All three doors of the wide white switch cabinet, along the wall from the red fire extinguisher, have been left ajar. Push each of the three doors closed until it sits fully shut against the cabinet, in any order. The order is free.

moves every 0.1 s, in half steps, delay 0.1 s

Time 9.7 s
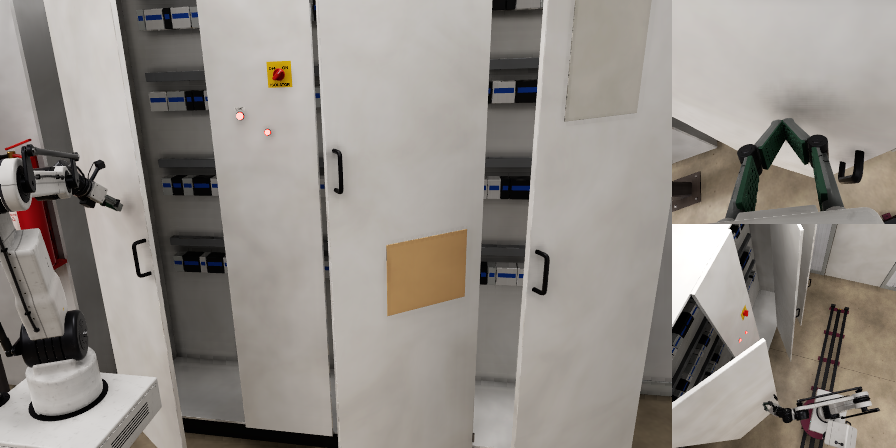C518 R309617690532562571591500459000e320556523

R562500571500496500500
R569500578500492500500
R574498581500488500500
R575498587502488500500
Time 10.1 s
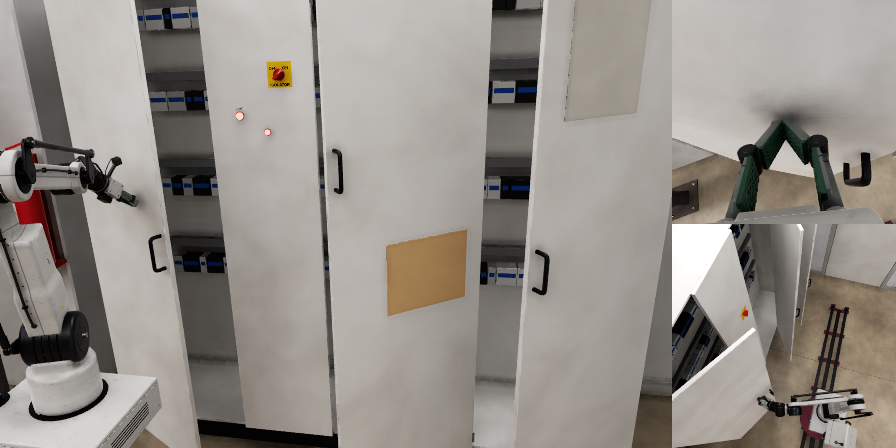C518 R319617702531563571591500459000e316554533

R575500595502488500500
R571500598502488498500
R565500599500486498500
R559500598500488500500
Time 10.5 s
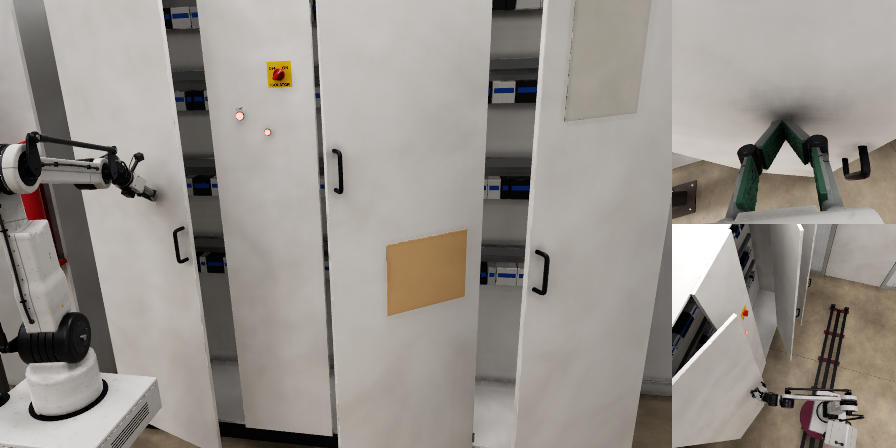C518 R331617717526562574594500466000e313553546

R553500597500488500500
R543500589502490500500
R535500581502490500500
R528500568502492500500
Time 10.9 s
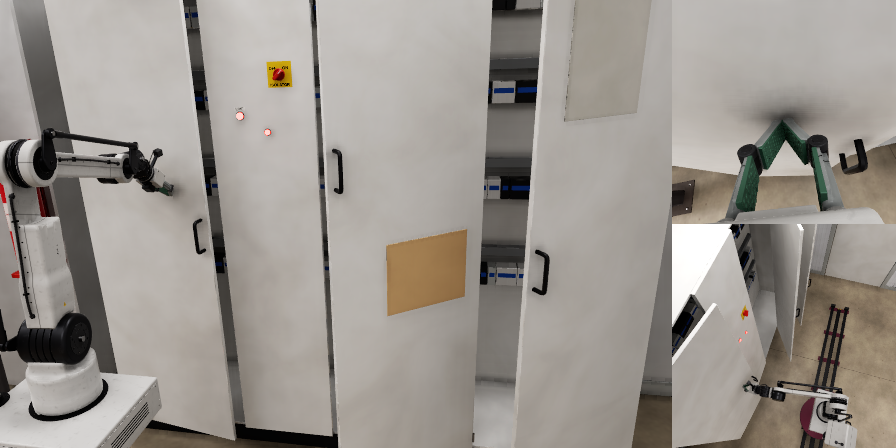C518 R341617734521563575596500473000e314553563

R522498559500494500500
R518498549500496500500
R513498542500496500500
R512500536
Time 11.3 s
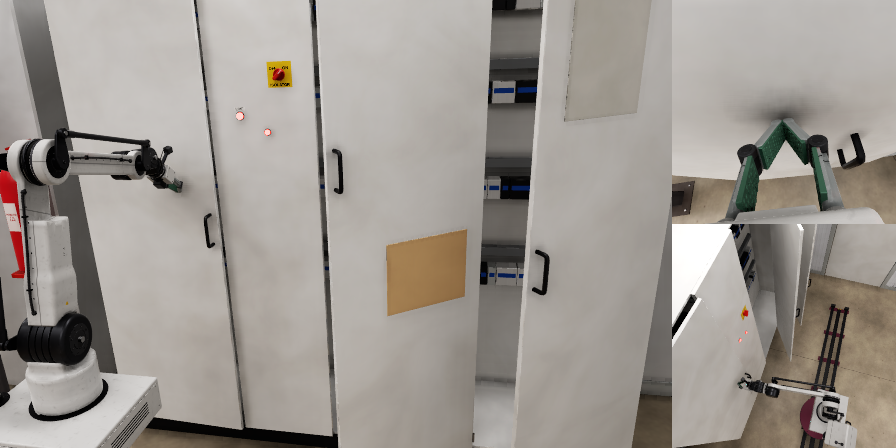C518 R345617745518562576597500477000e316555573

R508500531500496500500
R508500527
R507500523
R506500517502498500500
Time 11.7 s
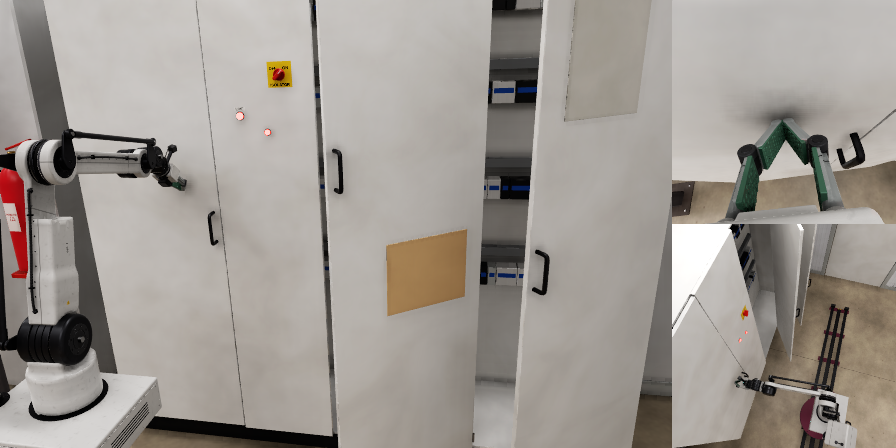C518 R346617750516563576598500479000e317556578

hold
hold
hold
R512500487502502500500
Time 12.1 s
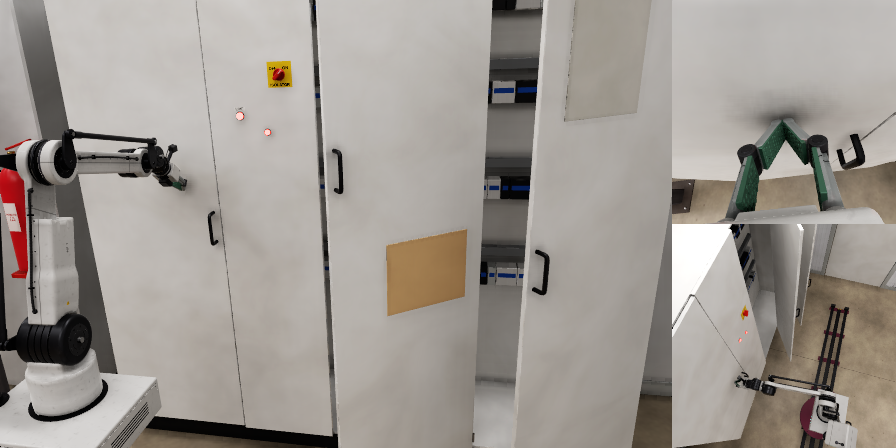C518 R346617750515563576598500480000e318556579

R519500455
R529500414502504500500
R527498384
R527500374500504500500
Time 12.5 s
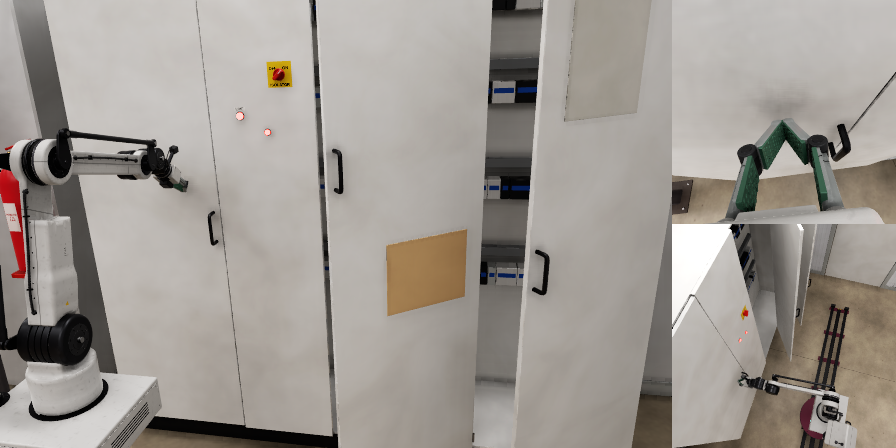C518 R350617742516562577598500479000e317555573

R530502369
R530502369500504500500
R530502369498504500500
R530500369498504500500
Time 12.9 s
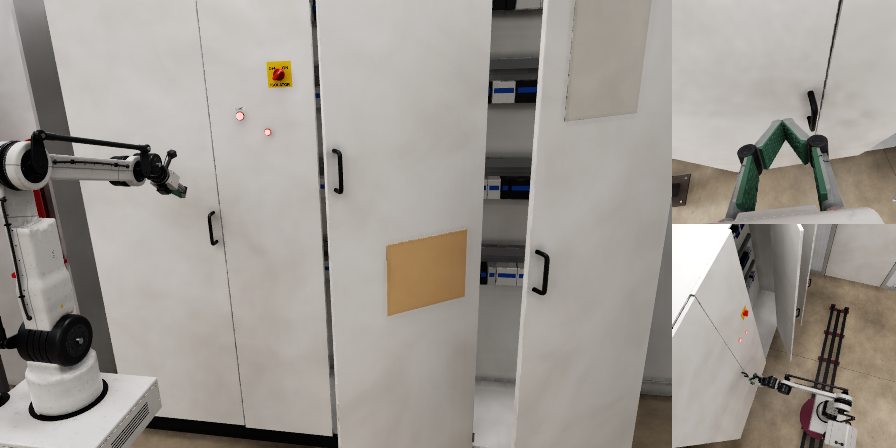C518 R355617720518562577597500477000e314552553

R530500369498506500500
R530500371
R529500372500504498500
R530500371500504500500
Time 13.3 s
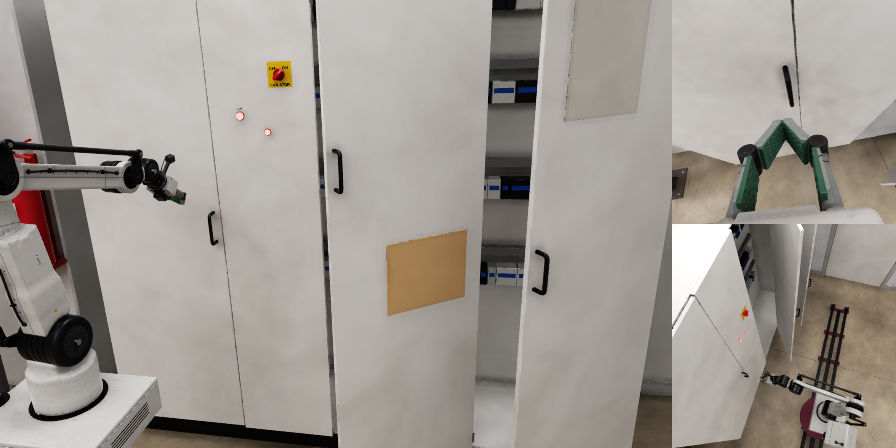C518 R360617697520562576597500475000e307554534

R530502369500504500500
R530502371500504500500
R530502371500504500500
R530500371498506498500
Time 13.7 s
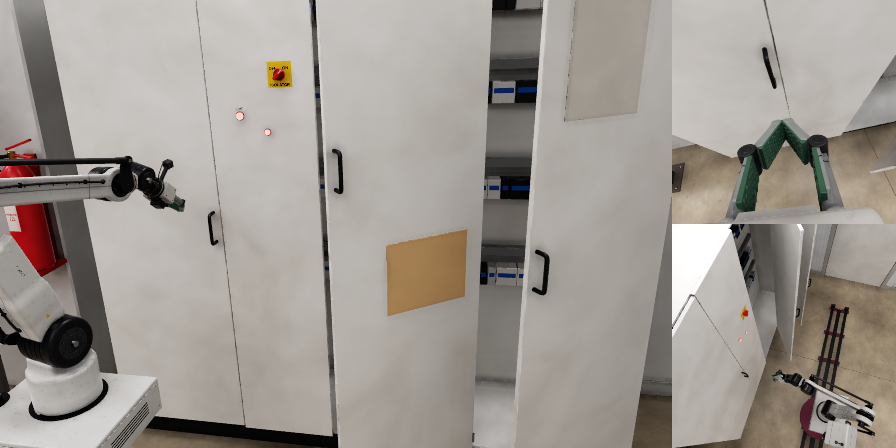C518 R365617675521562576596501473000e297559517

R531500373
R527500384
R522502401500504500500
R516500438
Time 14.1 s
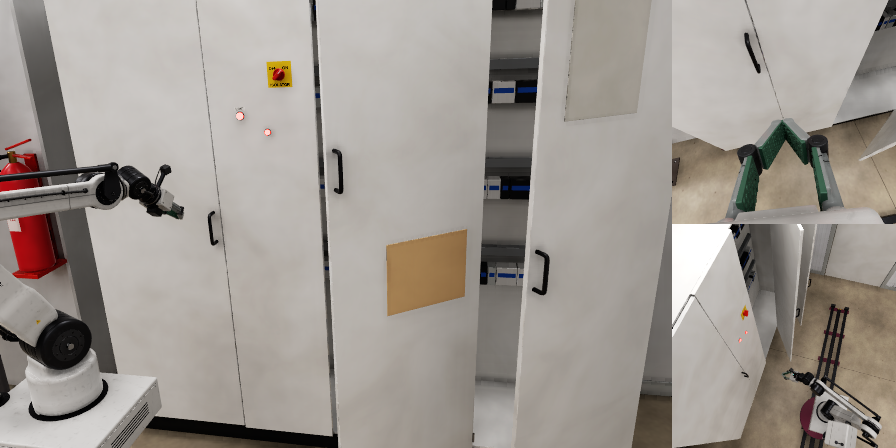C518 R370617654523562575596500471000e281567506

R508500468
R504500491
hold
hold
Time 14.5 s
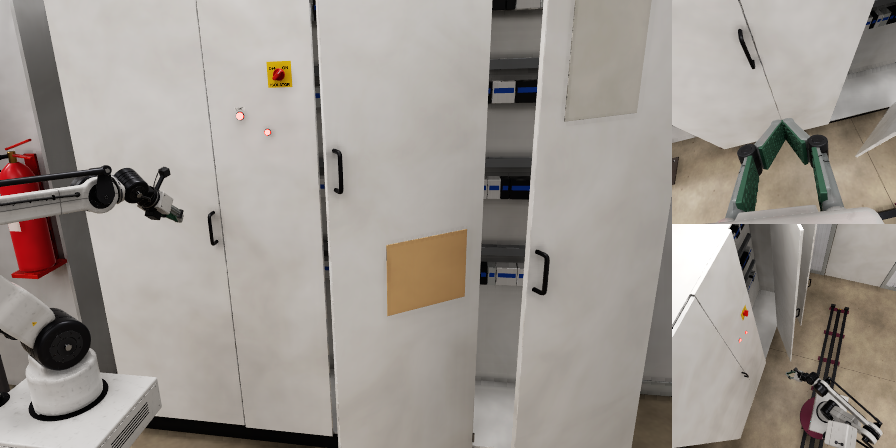C518 R372617648524562575595500470000e273571505

hold
hold
hold
R502500500
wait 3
B500499500
B500496500
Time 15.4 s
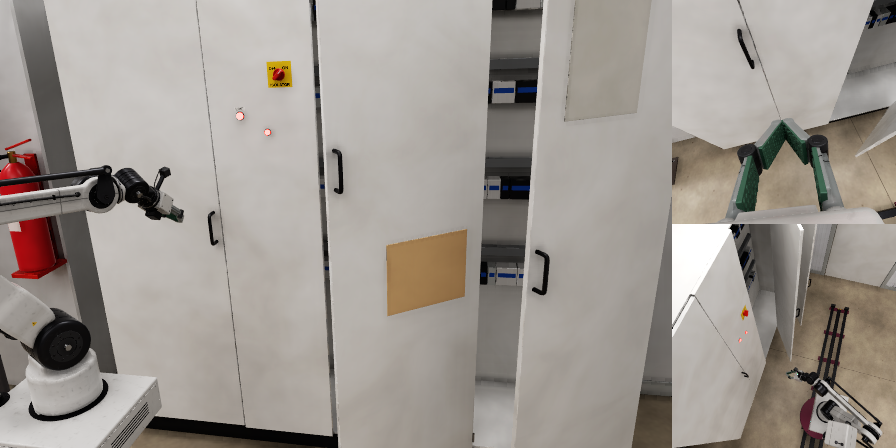C518 R372617648524562575595500470000e273571505

B500490500
B500482500
B500474500
B500468499
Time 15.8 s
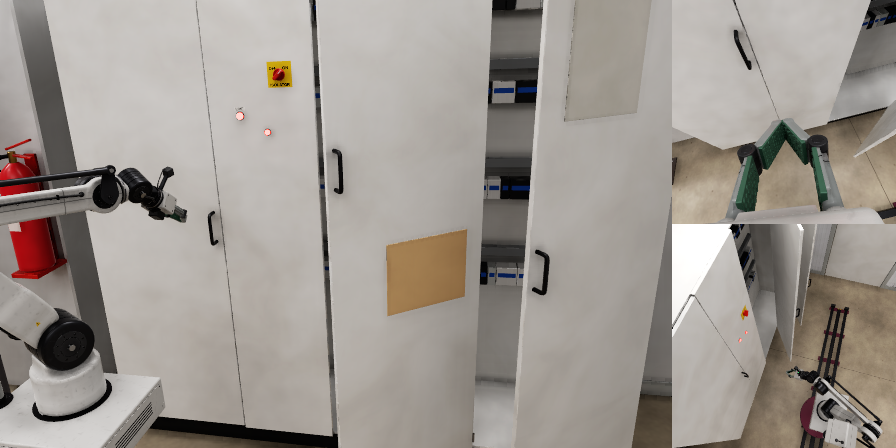C518 R376617647524562575595500469000e277571504

B500462499
B500455499
B500449500
B500444499
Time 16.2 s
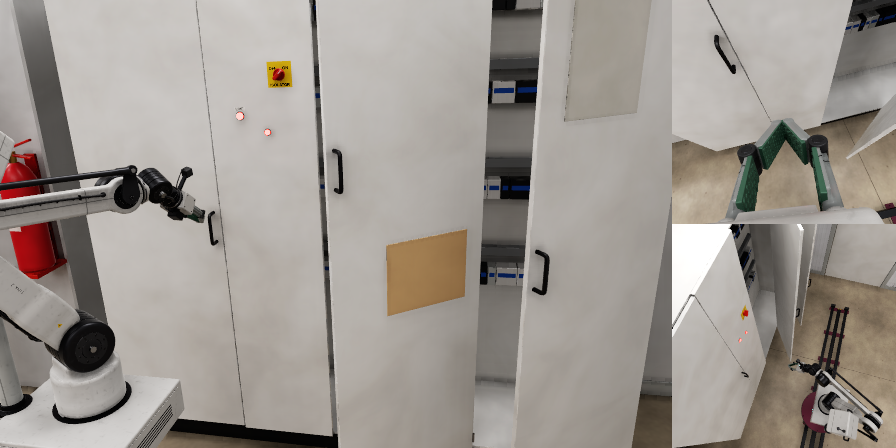C518 R392617644524562575595500469000e293571501

B500440499
B500437499
B500434499
B500431499
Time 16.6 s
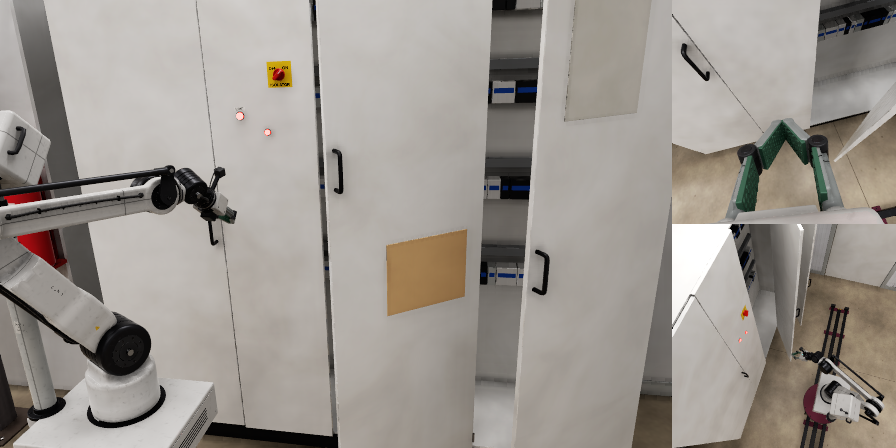C518 R418617638524562575595500469000e318571496

B500429499
B500428499
B501428499
B501429499
